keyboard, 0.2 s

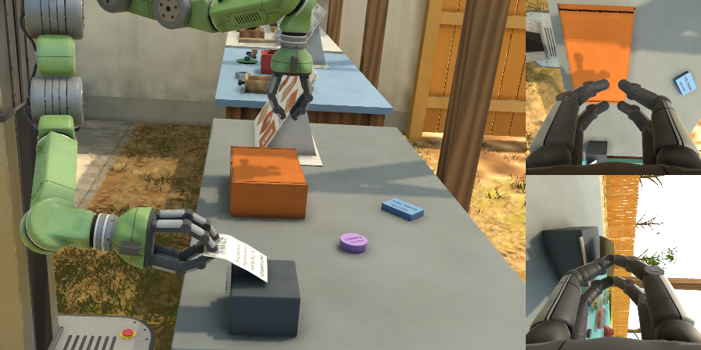R -59 455 863, 100 9 3, 9 -100 0, 0, tips 18 -4 146, 18 7 146, -18 4 146, -18 -7 146. L 80 360 1362, 0 100 0, 100 0 7, 12, tips 19 14 147, 18 -14 147, -18 -14 146, -18 14 147. Base. Camera 1384, 2 36 93, 100 -6 0

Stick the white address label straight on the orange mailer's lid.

R> d13 r7 w31 l2
